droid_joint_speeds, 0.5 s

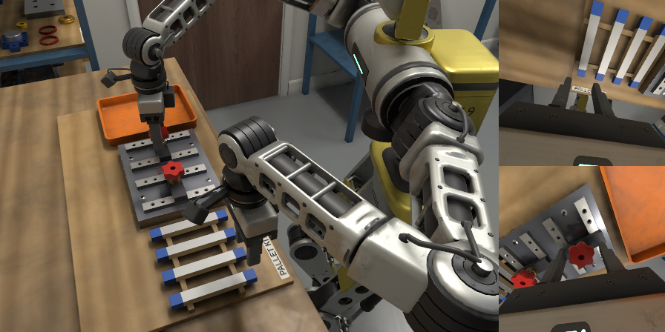R joints 114 6 -127 71 -54 69 44, 517 -39 936, 0 0 -100, 9 -100 0, 62. L joints 109 77 -100 128 -81 94 71, 328 298 964, 0 0 -100, 34 -94 0, 38. Torso joints 371. Base. Camera 340 728 1520, -2 -75 -67, -100 3 0

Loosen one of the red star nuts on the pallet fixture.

[0.00, 0.02, 0.01, 0.01, -0.01, -0.01, -0.04, 0.72, 0.00, 0.00, 0.00, 0.00, 0.00, 0.00, 0.00, 0.65, 0.000, 0.000, 0.000, 0.000]
